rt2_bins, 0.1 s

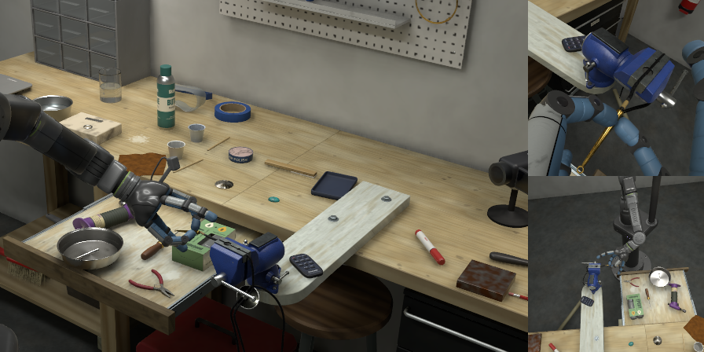R 495 239 202, 80 -30 -52, -55 -72 -43, 1, tips 0 -9 133, 89 0 145, 1 9 133, -89 0 145. Camera 308 -1210 1049, 19 88 -44, 98 -20 4

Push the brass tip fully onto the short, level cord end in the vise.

0 128 128 129 128 128 128 255 128 128 128 128 128 128 128 128 128 128 128 128
